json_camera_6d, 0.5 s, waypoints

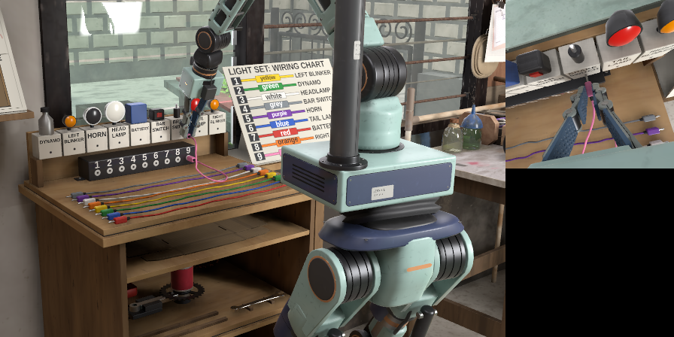R -173 -106 1956, -27 78 57, 80 -15 59, 12. Camera 530, 1 -97 -26
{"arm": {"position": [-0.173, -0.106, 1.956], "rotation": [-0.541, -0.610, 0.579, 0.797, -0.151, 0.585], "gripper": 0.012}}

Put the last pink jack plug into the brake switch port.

{"arm": {"position": [-0.186, -0.110, 1.970], "rotation": [-0.541, -0.611, 0.578, 0.796, -0.151, 0.585], "gripper": 0.000}}
